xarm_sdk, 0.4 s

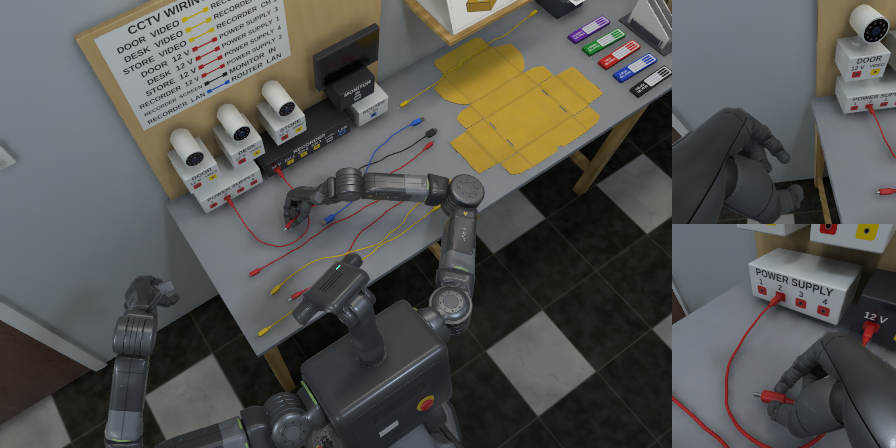R 568 -58 841, -15 57 -81, 96 27 0, 1, tips 15 35 125, 16 58 126, 7 44 64, -10 42 57, -21 41 52. L 465 299 1054, 12 -46 -88, -97 -24 0, 14, tips 15 -26 124, 15 -68 126, 6 -44 74, -10 -40 66, -22 -39 59. Base. Camera -128 197 2246, 39 -22 -89, -55 -84 -3
right.set_servo_cartesian([568.1, -57.5, 840.9, 179.8, -36.1, 105.5])
right.set_gripper_position(6)
right.move_thumb(15.3, 35.2, 124.6)
right.move_index(16.1, 57.7, 126.0)
right.move_middle(6.5, 44.2, 64.5)
right.move_ring(-9.6, 41.5, 57.0)
right.move_little(-21.5, 41.2, 52.0)
left.set_servo_cartesian([465.1, 299.1, 1054.2, -179.9, -28.4, -75.9])
left.set_gripper_position(126)
left.move_thumb(14.8, -26.4, 124.0)
left.move_index(15.0, -67.6, 125.6)
left.move_middle(6.2, -43.7, 74.2)
left.move_ring(-9.8, -40.5, 65.8)
left.move_little(-21.5, -39.2, 59.1)
base.move(0.0, 0.0, 0.0)

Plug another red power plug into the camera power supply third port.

right.set_servo_cartesian([560.3, -46.0, 856.4, 179.0, -39.2, 89.4])
right.set_gripper_position(0)
right.move_thumb(15.3, 38.5, 123.7)
right.move_index(17.0, 53.2, 124.7)
right.move_middle(6.5, 43.9, 68.0)
right.move_ring(-10.0, 41.3, 60.6)
right.move_little(-21.2, 40.2, 54.5)
left.set_servo_cartesian([464.8, 299.2, 1054.4, -179.9, -28.3, -75.9])
left.set_gripper_position(120)
left.move_thumb(14.3, -27.0, 124.4)
left.move_index(15.5, -68.0, 124.7)
left.move_middle(6.1, -43.9, 74.4)
left.move_little(-21.3, -39.3, 59.1)
base.move(-0.1, -0.1, 0.0)
